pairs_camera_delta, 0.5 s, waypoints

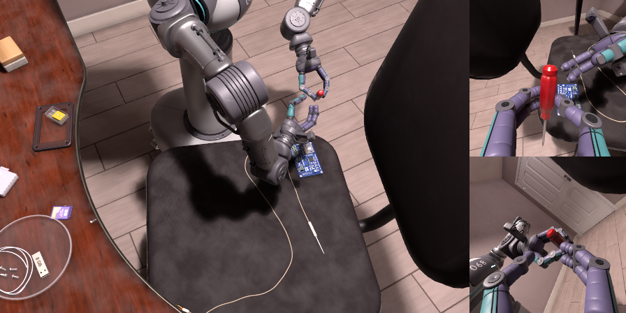R 162 -117 889, 52 -81 26, 65 57 50, 26, tips 0 -19 96, 8 18 97, -8 19 97. L 191 -142 922, 31 95 -5, -95 31 5, 9, tips 0 10 96, 8 -11 97, -8 -10 97. Camera 1344, 0 -53 -85

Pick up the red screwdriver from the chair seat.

R: position x=+7 y=-6 z=-13 rotation rx=-0.4 ry=-34.6 rz=+1.9 grip=+1 thumb thumb_x=+0 thumb_y=+0 thumb_z=+0 index index_x=+0 index_y=+0 index_z=+0 middle middle_x=+0 middle_y=+0 middle_z=+0 | L: position x=+0 y=+0 z=+0 grip=-9 thumb thumb_x=+0 thumb_y=-14 thumb_z=-7 index index_x=+0 index_y=+12 index_z=-5 middle middle_x=+0 middle_y=+11 middle_z=-4
